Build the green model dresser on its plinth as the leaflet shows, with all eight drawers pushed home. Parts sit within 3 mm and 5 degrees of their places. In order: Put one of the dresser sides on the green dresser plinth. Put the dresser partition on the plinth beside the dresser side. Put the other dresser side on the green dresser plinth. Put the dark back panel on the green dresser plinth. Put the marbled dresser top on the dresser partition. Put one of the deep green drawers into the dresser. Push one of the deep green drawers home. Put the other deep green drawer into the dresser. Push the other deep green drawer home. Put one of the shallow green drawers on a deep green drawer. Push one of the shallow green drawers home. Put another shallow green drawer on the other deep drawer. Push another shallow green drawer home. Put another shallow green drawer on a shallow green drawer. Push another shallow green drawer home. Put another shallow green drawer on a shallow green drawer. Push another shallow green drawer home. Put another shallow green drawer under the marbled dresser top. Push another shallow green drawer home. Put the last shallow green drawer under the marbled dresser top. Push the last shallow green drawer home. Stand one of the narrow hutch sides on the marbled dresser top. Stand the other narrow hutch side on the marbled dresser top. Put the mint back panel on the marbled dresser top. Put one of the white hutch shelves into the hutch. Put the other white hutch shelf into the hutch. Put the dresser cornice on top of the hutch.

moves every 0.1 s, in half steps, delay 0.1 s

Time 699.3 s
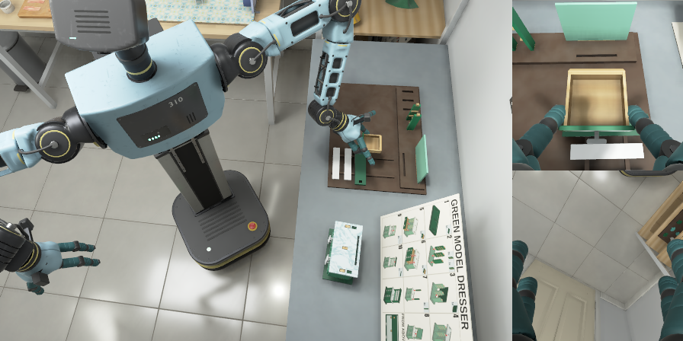C565 R377706289500600500589500546112t519434631i519566631m481566631r481434631e313665329 L571771398576565490486501401112t518592615i519408615m481464632r481534633e539672446

L418494386500504500500
L419498385500504500500
L418500386500504500500
L418500386499504498500
L416498385499504498500e503594402
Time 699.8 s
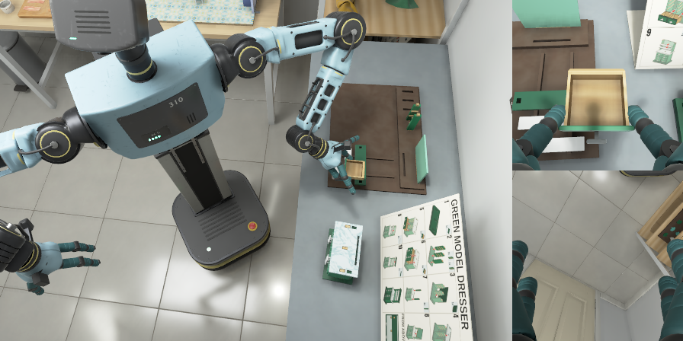C565 R377706289500600500589500546112t519434631i519566631m481566631r481434631e313665329 L554769374575565488483501401112t518592615i519408615m481464632r481534633e543689435

L418498386
L418498386500504500500
L416502387498504501500
L419514390498506501500
L424532396
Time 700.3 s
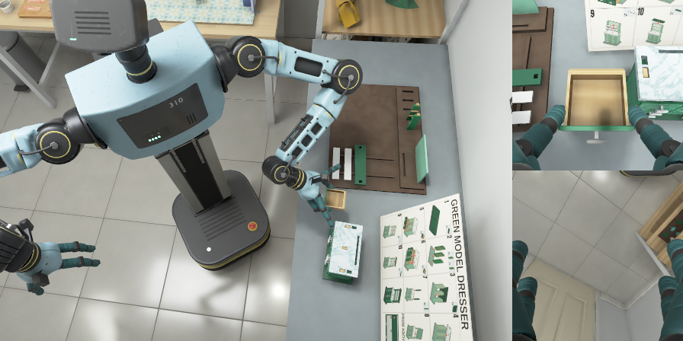C565 R377706289500600500589500546112t519434631i519566631m481566631r481434631e313665329 L537769349575564486481501402112t518592615i519408615m481464632r481534633e541709413

L436560410
L453578424
L487570448
L516550470
L526526491
